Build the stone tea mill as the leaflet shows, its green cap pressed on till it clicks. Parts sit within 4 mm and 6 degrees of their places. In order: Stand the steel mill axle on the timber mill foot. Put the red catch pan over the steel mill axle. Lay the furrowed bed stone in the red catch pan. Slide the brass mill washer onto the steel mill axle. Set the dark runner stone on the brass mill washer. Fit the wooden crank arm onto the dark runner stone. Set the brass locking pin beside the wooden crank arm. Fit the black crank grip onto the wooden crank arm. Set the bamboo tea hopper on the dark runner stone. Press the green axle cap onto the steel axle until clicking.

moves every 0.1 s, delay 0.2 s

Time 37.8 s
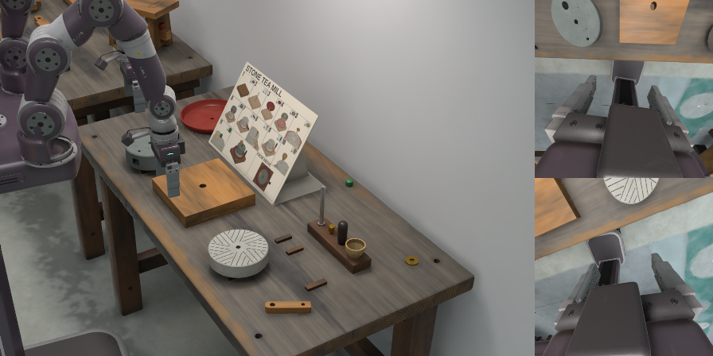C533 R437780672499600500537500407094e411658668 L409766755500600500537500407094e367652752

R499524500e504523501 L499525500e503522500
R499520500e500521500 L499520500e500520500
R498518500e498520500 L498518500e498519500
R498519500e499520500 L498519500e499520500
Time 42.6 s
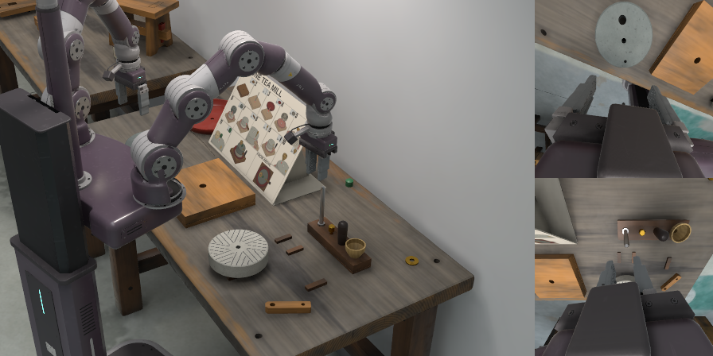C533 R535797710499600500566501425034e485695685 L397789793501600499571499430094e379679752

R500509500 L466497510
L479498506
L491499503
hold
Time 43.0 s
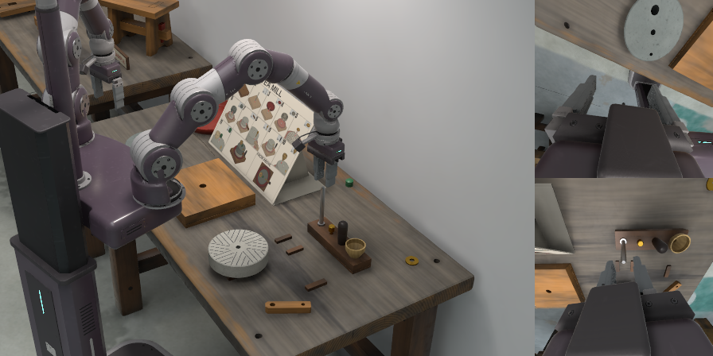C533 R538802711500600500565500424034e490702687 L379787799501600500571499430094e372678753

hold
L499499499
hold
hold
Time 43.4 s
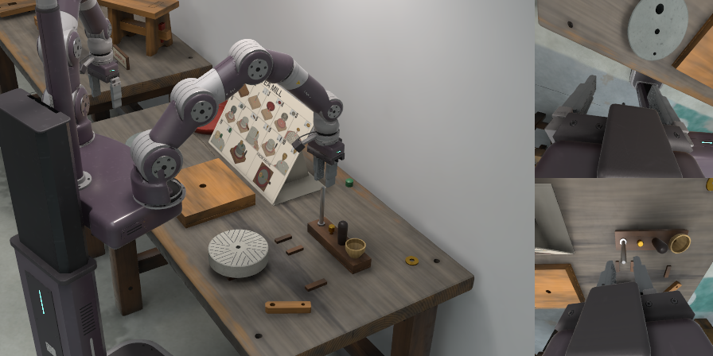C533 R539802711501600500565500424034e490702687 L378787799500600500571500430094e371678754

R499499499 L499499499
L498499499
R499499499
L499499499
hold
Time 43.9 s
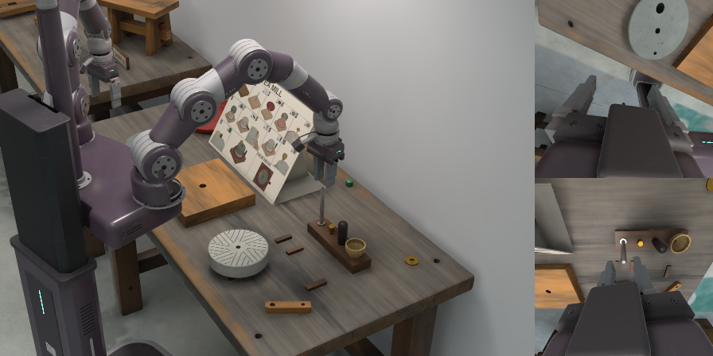C533 R538802711501600500565500424034e490701687 L378787799500600500571500430094e371678753

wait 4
R498506500
R498515500500500501500
R498525500
R499531500
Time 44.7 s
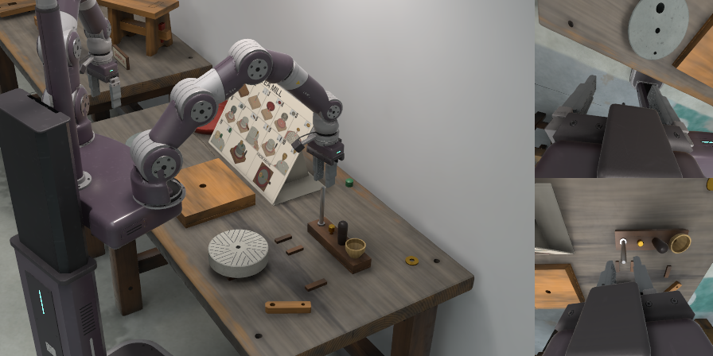C533 R538803711501600500565500424034e490702687 L378787799500600500571500430094e371678753

R499526499
R499517499
R499508499
hold
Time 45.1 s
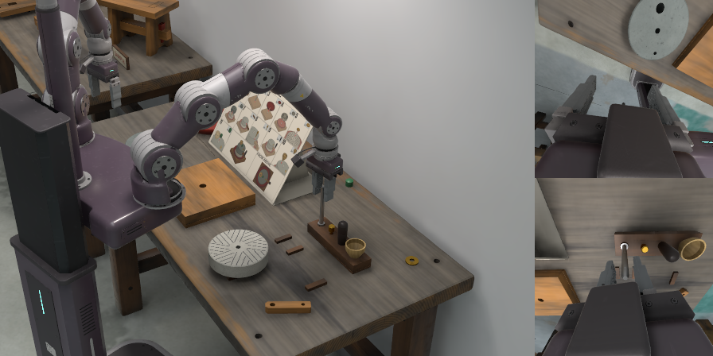C533 R538815711499600500565500424034e494709689 L378787799500600500571500430094e371678753

hold
R499499500500500500466
hold
hold
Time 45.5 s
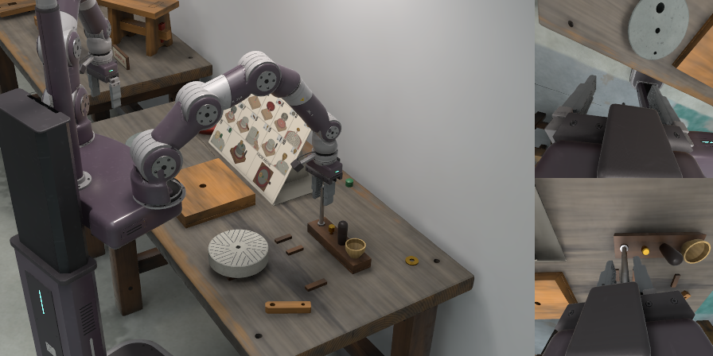C533 R538817711500600500565500424034e495710690 L378787799500600500571500430094e371678753

hold
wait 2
R499492499
R499483499
R497473501
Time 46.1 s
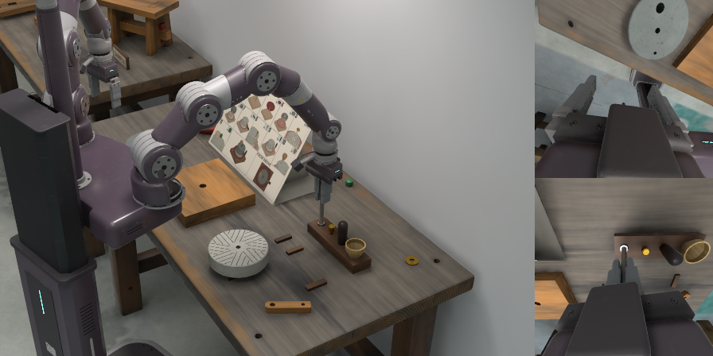C533 R538818711500600500565500424011e495710690 L378787799500600500571500430094e371678753

R493466503
R478466511
R461470519
R450475525
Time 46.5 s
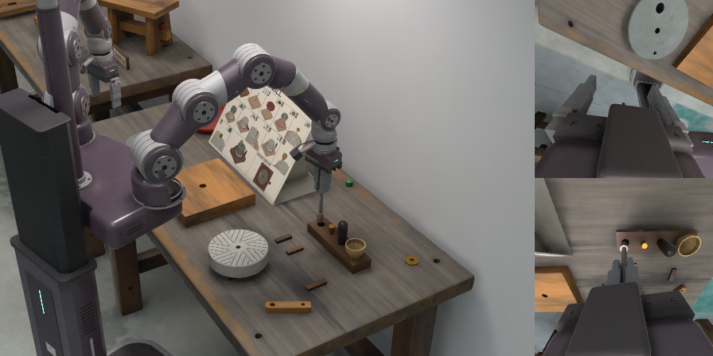C533 R536807712500600500565500424012e491704688 L378787799500600500571500430094e371678753

R443480529
R440486530501500501500
R439488530
R440491529
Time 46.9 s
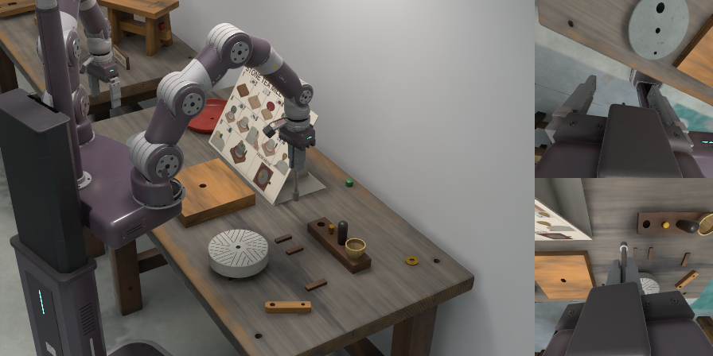C533 R516797722501600499565499424011e476692691 L378787799500600500571500430094e371678753

R439494530
R439496530
R438499531
R439503530
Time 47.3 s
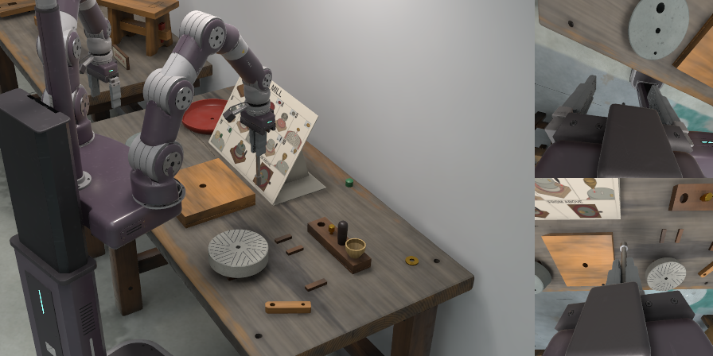C533 R490793735501600500565499424011e461686696 L378787799500600500571500430094e371678753

R441507529
R447515525
R458521520
R475521511
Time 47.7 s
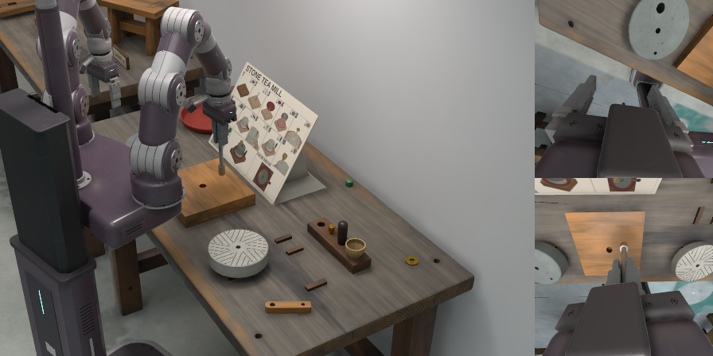C533 R464794748501600500565499424011e448687703 L378787799500600500571500430094e371678753

R490516504
R497509500
hold
R500499498
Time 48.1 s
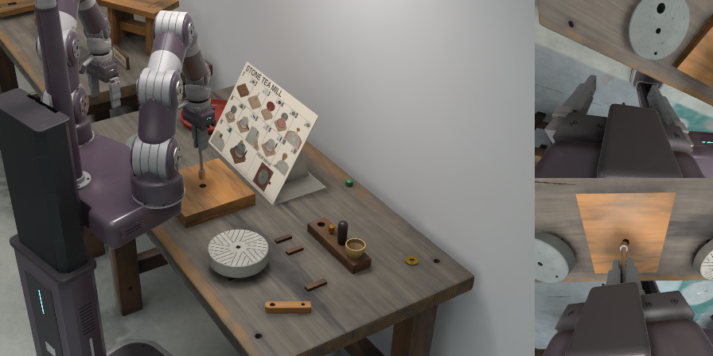C533 R452803754500600500565500424011e444692711 L378787800500600500571500430094e371678753

hold
R500499499
hold
R501499499
hold
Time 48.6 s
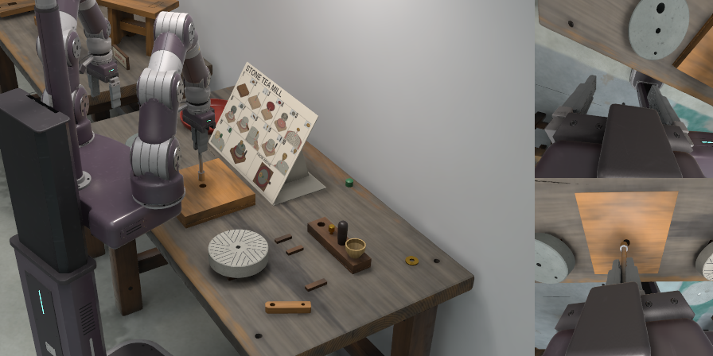C533 R451804754500600500565500424011e444693711 L378787799500600500571500430094e371678753

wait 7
R500498497
hold
hold
R500499499
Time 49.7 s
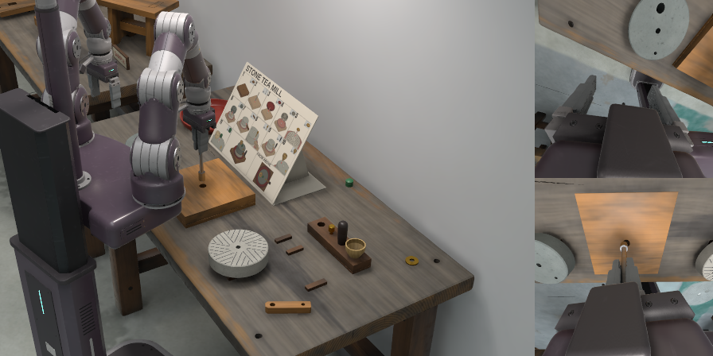C533 R452804754500600500565500424011e444693711 L378787799500600500571500430094e371678753

hold
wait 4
R500502496
R501505494
R501506494
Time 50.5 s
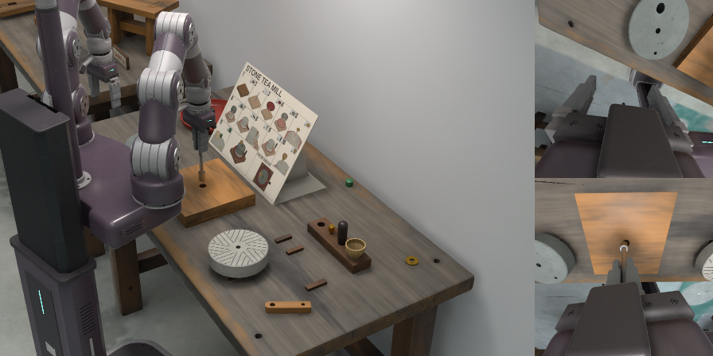C533 R452804754500600500565500424011e444693711 L378787799500600500571500430094e371678753

R501507496
R500508497
R500508498
R500512499
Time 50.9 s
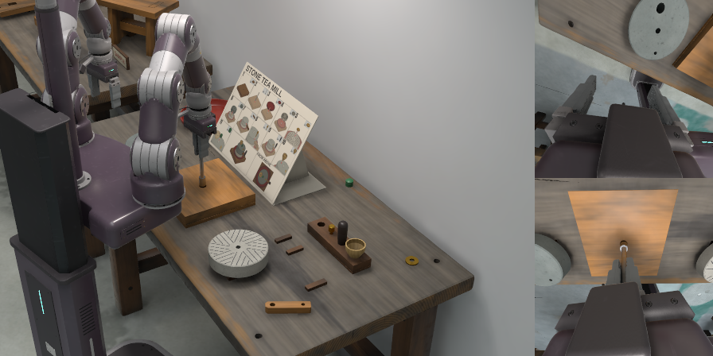C533 R452808753500600500565500424011e445694712 L378787799500600500571500430094e371678753

R500516499
R500513498
R500508498
hold
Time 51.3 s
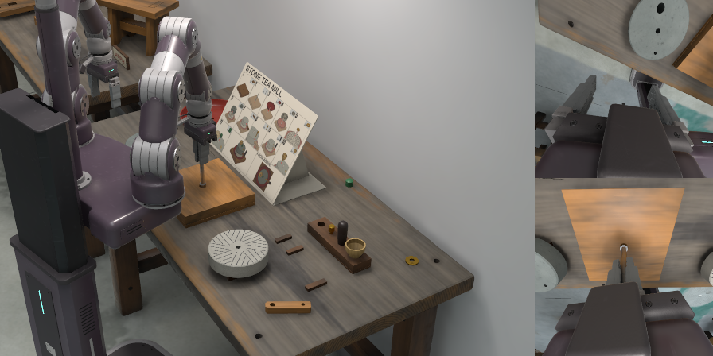C533 R452814753500600500565500424011e445698715 L378787799500600500571500430094e371678753

hold
hold
hold
R500500499501500500519
hold
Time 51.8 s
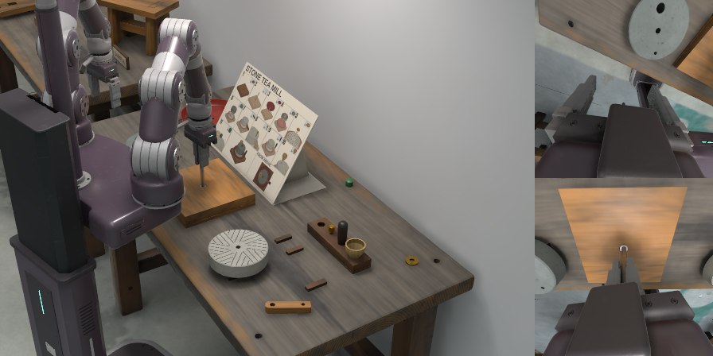C533 R452816752500600500565500424011e446699716 L378787799500600500571500430094e371678753

hold
R500499498500500500500
hold
hold
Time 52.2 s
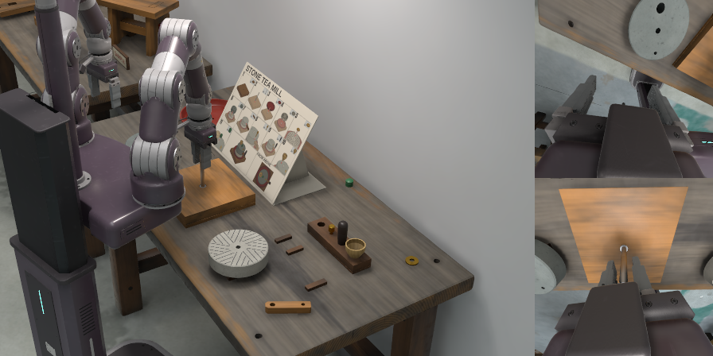C533 R452816753500600501565500424030e446699716 L378787799500600500571500430094e371678753

hold
hold
R500492499 L504502504500498499500
R500483499 L510507510499495499482
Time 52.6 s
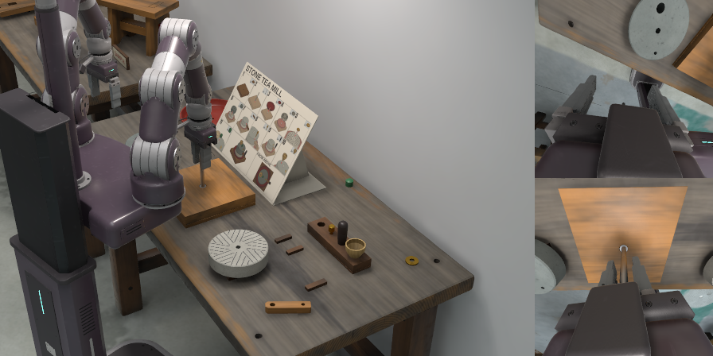C533 R452816752500600501565500424030e446699716 L378787799500600500571500430094e371678753

R500473499 L519513520498487497500
R502467497 L528519530497479495479
R512466488 L534524537496472493500
R523468477499499500500 L539527542496468491480
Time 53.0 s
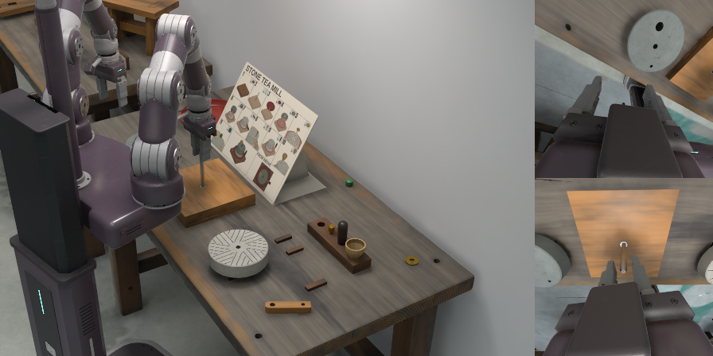C533 R452807752500600501565500424030e445695712 L384792807503600498581496441061e373681760

R535472465 L541527544498467490500
R544477457500498500500 L540527545500467490484
R548482451 L540527546501466489500
R547486449499498500500 L540527547502466489500
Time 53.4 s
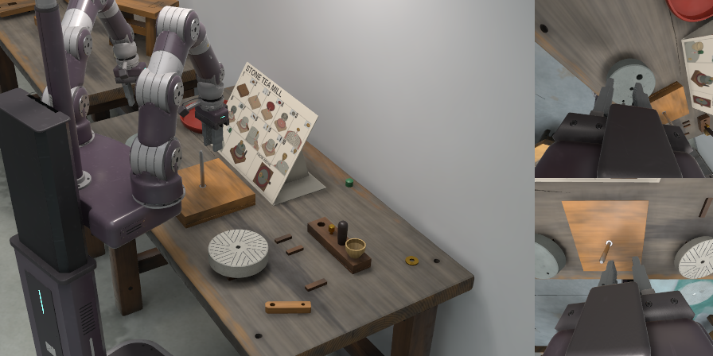C533 R464794741500600501566501425030e448685700 L401804826517598496597483485022e379695779

R544489447498498499500 L539528547503467490500
R541491445498498499500 L537529546504469490500
R538494442 L531531539504476492500
R535496439499498499500 L524532530504486496500
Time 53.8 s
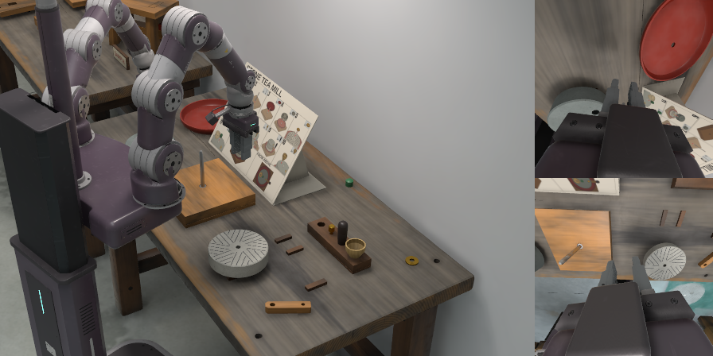C533 R484788720499600501569502427030e453680685 L418818847529595510589469533020e386712792

R532498435 L514526518503493498500
R529500435498498499500 L506517507
R524502440 L501508501
R521502447498499499500 L500502500
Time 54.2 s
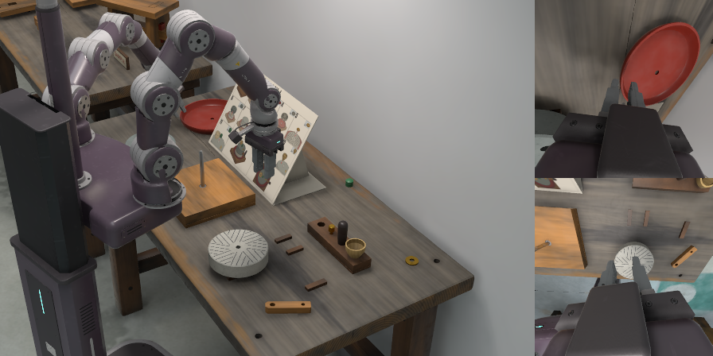C533 R499787694499600502570502429030e457678673 L427830858532593518580463548020e392729798

R515501461
R509500476
R504500488
hold
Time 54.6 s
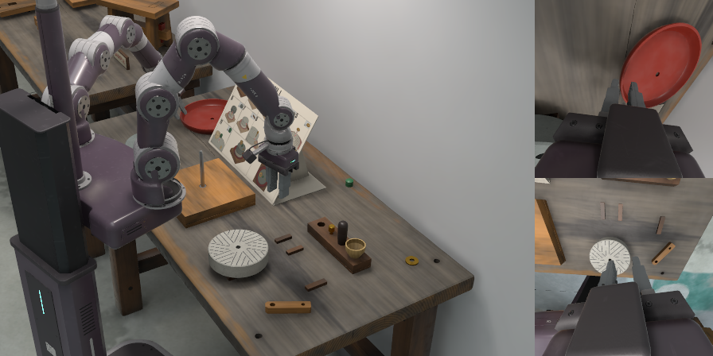C533 R507788675499600502571502430030e461679666 L427832858532593519580463548020e392731799

hold
hold
hold
hold
